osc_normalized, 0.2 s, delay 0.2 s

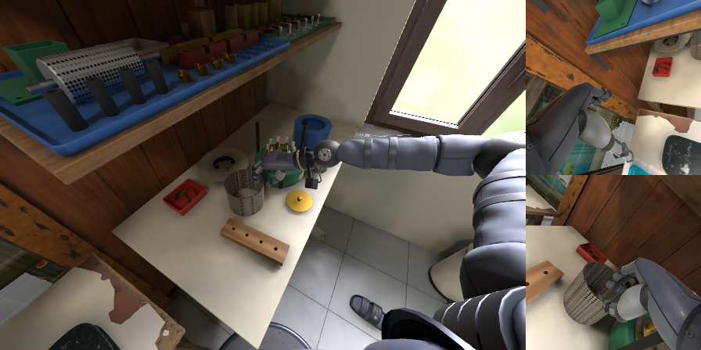R 536 -118 136, 19 32 -93, 46 80 37, 22, tips 15 29 124, 24 65 126, 6 65 125, -10 41 66, -21 39 59. L 299 399 432, 0 0 -100, -100 0 0, 96, tips 15 12 123, 21 -106 124, 4 -106 125, -13 -107 122, -28 -104 102. Base. Head -13 46. Camera 128 -19 594, 68 -16 -72, -23 -97 0

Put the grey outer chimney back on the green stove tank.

[0.001, 0.000, -0.102, 0.000, 0.000, 0.000, 0.58, 0.000, 0.016, 0.000, 0.000, -0.020, 0.000, 0.003, -0.013, 0.000, 0.000, 0.000, 0.000, 0.000, 0.000, 0.000, 0.000, 0.000, 0.000, 0.000, 0.000, 0.000, -1.00, 0.000, 0.000, 0.000, 0.000, 0.000, 0.000, 0.000, 0.000, 0.000, 0.000, 0.000, 0.000, 0.000, 0.000, 0.000, 0.000, 0.000, 0.000, 0.000, 0.000]
